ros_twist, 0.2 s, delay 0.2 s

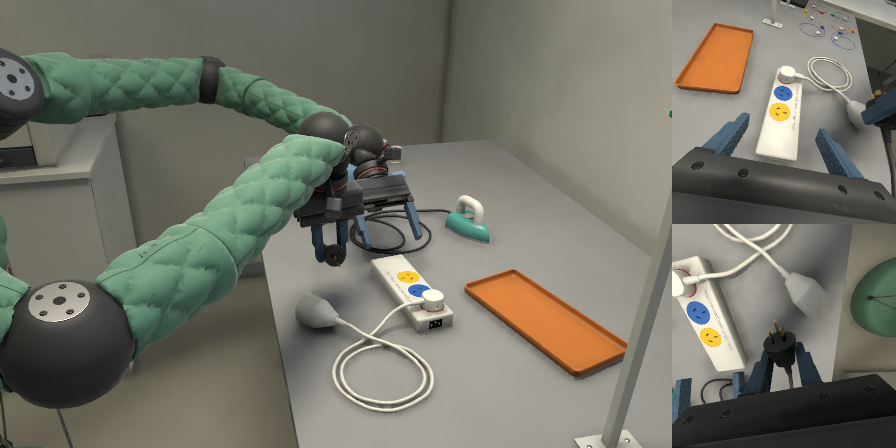R 661 361 102, 2 6 -100, -74 -67 -6, 30. L 736 484 84, 52 -60 -61, -76 -65 0, 93. Camera 1001 -460 610, -33 83 -46, 93 37 0

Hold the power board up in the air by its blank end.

right_twist: {linear: {x: 0.000, y: -0.001, z: 0.000}, angular: {x: 0.00, y: 0.00, z: 0.00}}
right_gripper: {position: 0.000}
left_twist: {linear: {x: 0.029, y: -0.032, z: -0.107}, angular: {x: 0.00, y: 0.00, z: 0.00}}
left_gripper: {position: 0.093}
